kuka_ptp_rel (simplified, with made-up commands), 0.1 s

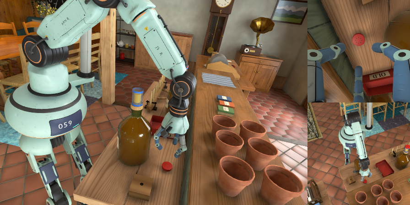R joints -16 41 92 -3 41 -139, 514 150 874, -1 0 -100, -92 39 0, 60, tips 0 -38 147, 33 19 147, -33 19 146. Torso joints 290. Base. Camera 734 -330 1318, -49 74 -46, 79 60 11

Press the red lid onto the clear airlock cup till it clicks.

PTP_REL {A1 0.00, A2 2.10, A3 -0.41, A4 -0.11, A5 -1.69, A6 0.14}
GRIP(60.6)
